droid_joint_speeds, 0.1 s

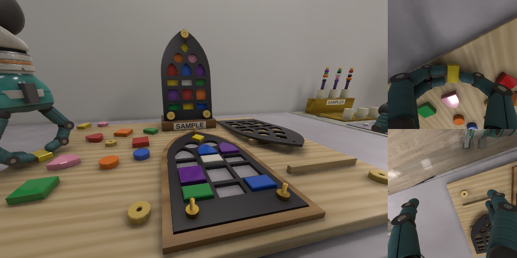R joints 135 100 -108 132 -76 78 145, 375 -299 931, 0 0 -100, 0 100 0, 126, tips 0 -75 146, 12 74 147, -12 74 147. L joints 128 89 -119 121 -83 62 36, 425 310 844, 0 0 -100, 97 -26 0, 22, tips 0 20 130, 12 -19 131, -12 -19 131. Torso joints 408. Base. Camera 192 5 980, 95 5 -31, 6 -100 0

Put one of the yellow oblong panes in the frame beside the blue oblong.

[0.00, 0.00, 0.00, 0.00, 0.00, 0.00, 0.00, 0.00, 0.000, 0.000, 0.000, 0.000, 0.000, 0.000, 0.000, 0.000, 0.000, 0.01, 0.01, 0.00, 0.00, 0.01, 0.01, 0.00, 0.89, 0.000, 0.000, 0.000, 0.000, 0.024, 0.001, 0.000, 0.023, -0.002, 0.000, 0.000, 0.000, 0.00]
